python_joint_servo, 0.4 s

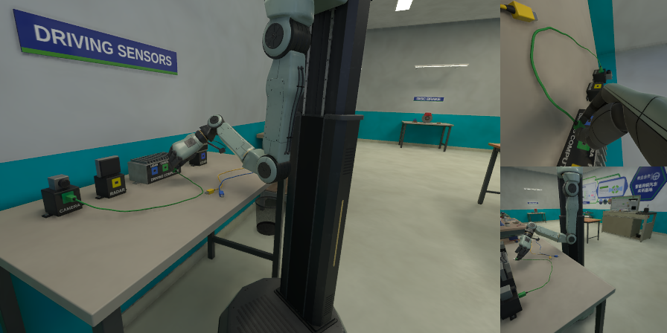R joints 77 -2 120 46 -87 -109, 330 -399 63, 31 -59 -74, 89 46 0, 1, tips 19 43 148, 21 73 150, 9 54 75, -13 52 67. Torso joints 637. Base. Camera 601 628 351, -52 -81 -26, -85 53 3
arm.servo_j([1.343, -0.040, 2.092, 0.797, -1.522, -1.894])
arm.gripper.move(0.001)
arm.move_thumb(0.019, 0.043, 0.148)
arm.move_index(0.021, 0.073, 0.150)
arm.move_middle(0.009, 0.054, 0.075)
arm.move_ring(-0.013, 0.052, 0.067)
torso.move(0.637)
base.move(0.000, 0.000, 0.000)

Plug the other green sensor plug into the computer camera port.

arm.servo_j([1.345, -0.001, 2.045, 0.824, -1.551, -1.931])
arm.gripper.move(0.000)
arm.move_thumb(0.021, 0.050, 0.146)
arm.move_index(0.022, 0.065, 0.148)
arm.move_middle(0.009, 0.054, 0.076)
arm.move_ring(-0.013, 0.051, 0.068)
